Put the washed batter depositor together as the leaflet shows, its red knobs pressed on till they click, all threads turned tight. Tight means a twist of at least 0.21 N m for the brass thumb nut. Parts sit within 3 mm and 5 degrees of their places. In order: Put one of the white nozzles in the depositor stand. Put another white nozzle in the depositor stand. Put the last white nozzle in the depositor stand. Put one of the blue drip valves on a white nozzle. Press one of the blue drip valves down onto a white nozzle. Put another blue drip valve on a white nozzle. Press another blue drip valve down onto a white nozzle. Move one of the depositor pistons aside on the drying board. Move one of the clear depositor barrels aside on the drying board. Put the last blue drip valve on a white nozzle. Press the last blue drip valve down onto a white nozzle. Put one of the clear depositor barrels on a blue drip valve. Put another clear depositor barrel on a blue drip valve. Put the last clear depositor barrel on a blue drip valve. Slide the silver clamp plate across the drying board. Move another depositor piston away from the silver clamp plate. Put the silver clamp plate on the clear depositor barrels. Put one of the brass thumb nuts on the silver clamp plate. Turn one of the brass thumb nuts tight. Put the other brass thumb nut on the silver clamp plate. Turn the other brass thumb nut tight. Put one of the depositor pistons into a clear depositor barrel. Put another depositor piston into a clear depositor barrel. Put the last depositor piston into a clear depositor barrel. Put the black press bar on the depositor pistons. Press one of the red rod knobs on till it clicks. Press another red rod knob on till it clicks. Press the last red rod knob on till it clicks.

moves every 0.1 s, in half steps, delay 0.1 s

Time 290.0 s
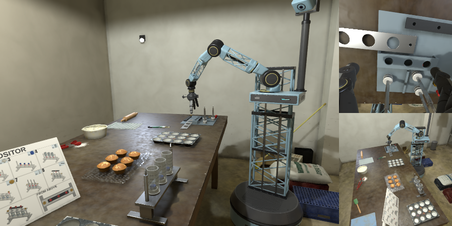C511 R551603808507600504526494596152t500410676i530625657m500587678r470622659e594458730

R478524510
R480526508
R484528507500500500500
R486528507
R487530505500500500500
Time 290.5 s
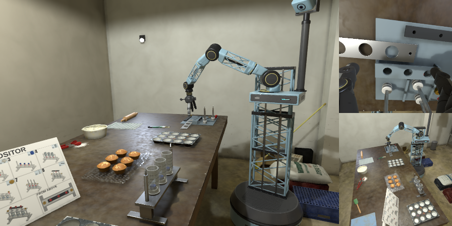C511 R546610810508600503527495596152t500410676i530625657m500587678r470622659e590466733

R489530504
R495530503
R500532502
R500532500
R500532500
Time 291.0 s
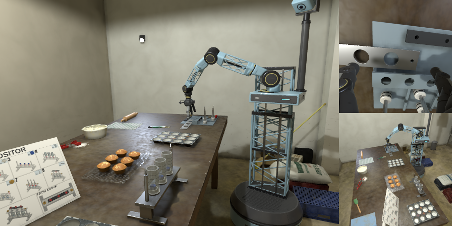C511 R545619811508600503527495596152t500410676i530625657m500587678r470622659e588473736

R498524500
hold
hold
hold
R502514498
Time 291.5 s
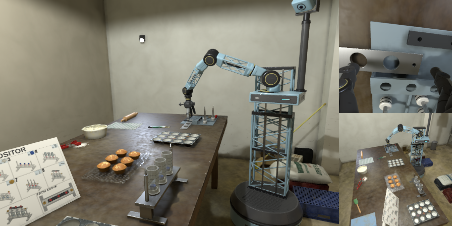C511 R544623811508600503527495596152t500410676i530625657m500587678r470622659e587477737

R502528498500502500500
R502534498
R500532500
R500530500500500500500
R500526500
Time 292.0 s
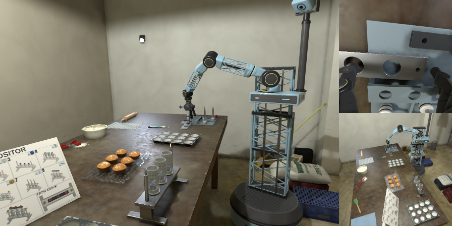C511 R545630811508600503528495596152t500410676i530625657m500587678r470622659e585481738

R500514500
hold
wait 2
Rt500502500m500499500r500502498
Rt500505500m500495500
R500502500t500509500m500492500
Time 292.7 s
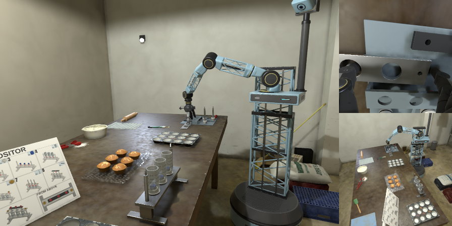C511 R545633811508600503528495596152t500410676i530625657m500587678r470622659e585483739

Rt500511500m500490500r500503497
Rt500507502i500498502m500492502r500502498
Rt500515504i500493506m500478504r500499500
Rt500524505i500493506m500463504r500496503
Rt500527504i500492506m500459502r500494505
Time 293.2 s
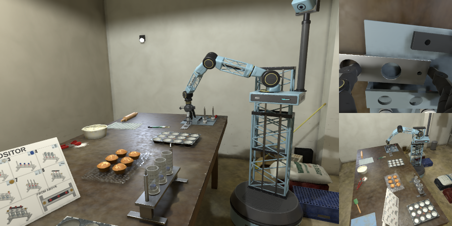C511 R544632811508600503528495596137t500418676i530623659m500578679r470619662e585483739

Rt500528503i500492506m500459501r500495504
Ri500492506m500458501r500496502
Ri500492505r500497502
Ri500492505r500497502
Ri500492505r500494504
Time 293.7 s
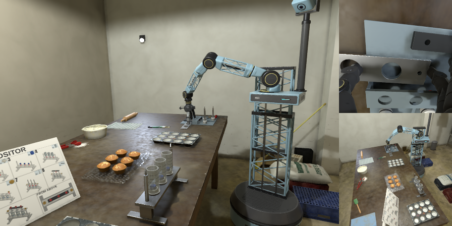C511 R544632811508600503528495596134t500420677i530610668m500577679r470609669e585483739

Ri500492505r500496503
Ri500492504r500498501
hold
hold
Ri500496501m500459501r500498501
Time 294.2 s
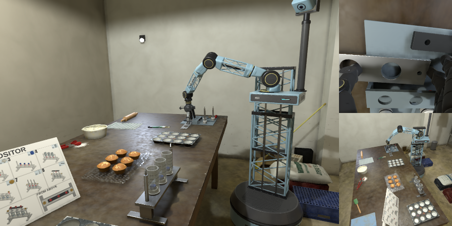C511 R544632811508600503528495596134t500419676i530598675m500576679r470605672e585483739

hold
Ri500498501r500497502
hold
Rt500525504m500463502
R500506498505500497500t500520503m500471502
R500508498507500497500t500516503m500476503r500501499
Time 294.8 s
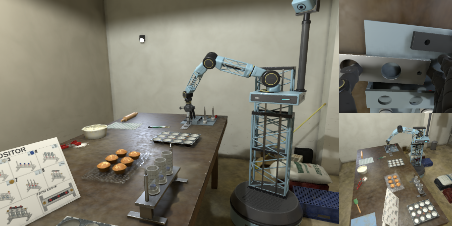C511 R544632811508600503528495596134t500419676i530595676m500576679r470602674e585483738

R500510498507500497500t500514503m500480503
R500510498t500512503m500482503r500500499
Rt500511502m500484502r500498501
Rt500511502m500486502r500496502
Rt500510502m500487502r500495502
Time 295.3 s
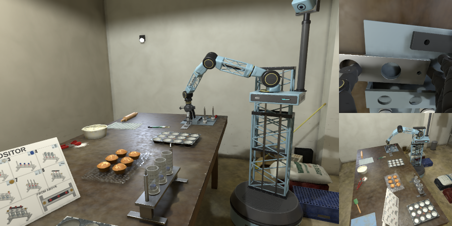C511 R544632811508600503528494596135t500418676i530594676m500577679r470602673e585483739

Rr500497501
Rt500513503i500502499m500483502r500498500
Rt500523504i500505498m500467502r500502499
Rt500531504i500503499m500454501r500501499
Rt500532504i500501500r500499500
Ri500498501m500454500r500498501
Ri500497501r500498501
R500508498
R500506498505500497500
R500504498
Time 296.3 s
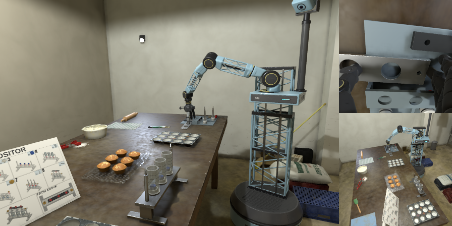C511 R544632811508600503528495596134t500419676i530595676m500576679r470596675e585483739

R500500498504500499500e492506482
R500498498502500498500
R500492500502500498500
R498488500
R498486502
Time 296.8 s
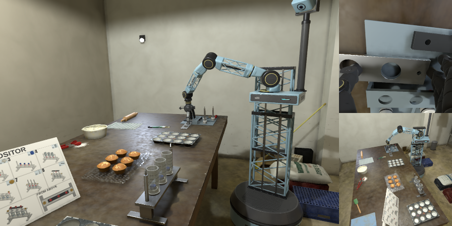C511 R544632811509600503528494596134t500419676i530595676m500576679r470596676e584484737

R498486500
hold
R500492500
R500494500498500502500
hold
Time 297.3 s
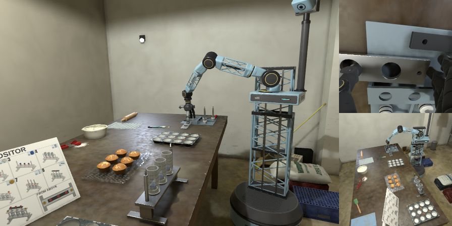C511 R544630811509599505528493596134t500419676i530595676m500576679r470596676e584482736

R502494500
R502480500
R500462498496502501500
R501442494496506501500
R504430491496510501500
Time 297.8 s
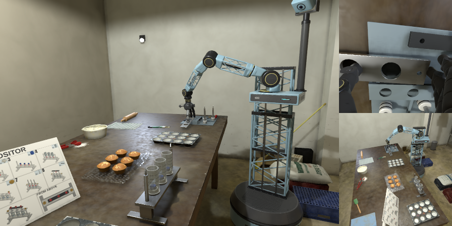C511 R544626811509600504528493596134t500419676i530595676m500576679r470596676e585479735

R506416483498518502500
R507408475496526501500
R508406471496532501500
R508408471496534501500
R511408470496534501500
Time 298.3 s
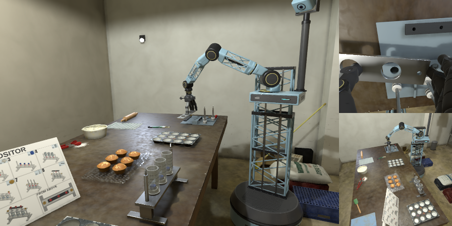C511 R545604806508600502546495589134t500419676i530595676m500576679r470596676e590464728

R509406469496534501500
R510406471495534503500
R508412471495532503500
R507422475496528501500
R507434479496524501500
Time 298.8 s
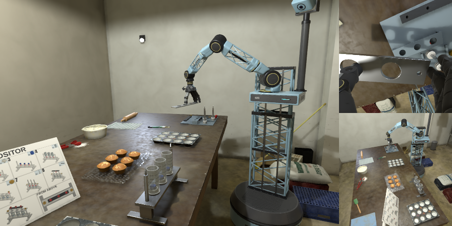C511 R548580798506600498571498570134t500419676i530595676m500576679r470596676e598449718

R505452485496518501500
R502466490496512501500
R501480494
hold
hold
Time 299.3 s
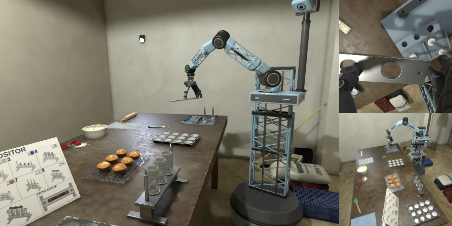C511 R548569795505600495581499558134t500419676i530595676m500576679r470596676e602444714

hold
R500498500500500502500 B501500501
B506500504
B513500508
B520500513
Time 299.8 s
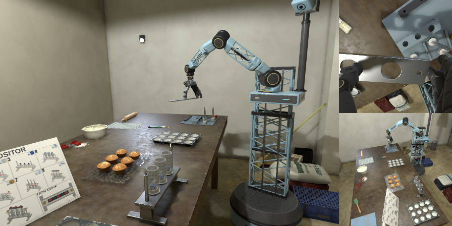C511 R547569793505600495581499559134t500419676i530595676m500576679r470596676e601444712

R499498496 B526500517
B532501521
B538501525
R499498496 B544501528
B550501531
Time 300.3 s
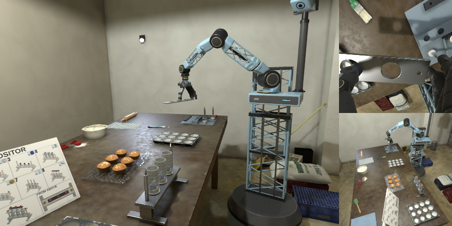C511 R532569767505600496576499565134t500419676i530595676m500576679r470596676e593444693

B555502535
R499496496 B559502538
B562502540
B566503542
B569503544
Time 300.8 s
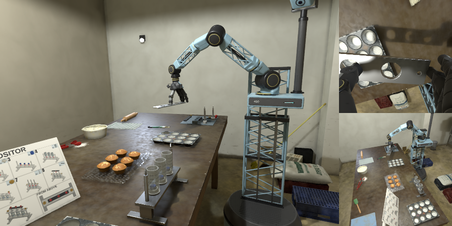C511 R508569710506600497565499576134t500419676i530595676m500576679r470596676e579444643

B571503544
B573503546
B574503547
B575503547
B574504548
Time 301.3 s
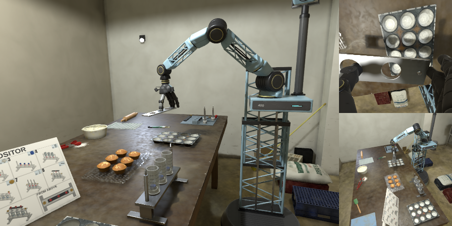C511 R492569642507600498551498586134t500419676i530595676m500576679r470596676e573444589

B573504547
B572503544
R503496503497500503500 B570503542
B567503543
B563503540
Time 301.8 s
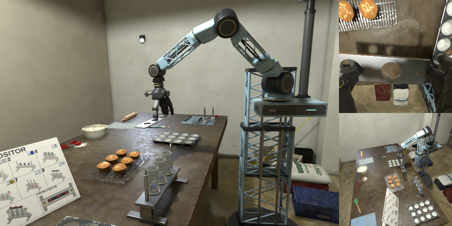C511 R487569580506600499537499593134t500419676i530595676m500576679r470596676e576443546

B560503537
R500498502 B556502534
B551502531
B545502529
B540502525
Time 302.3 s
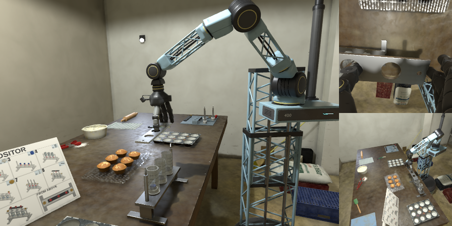C511 R491569527506600500524499597134t500419676i530595676m500576679r470596676e584443503

R501496504 B534501519
B527501516
R499496506 B521501513
B515501509
B508501504
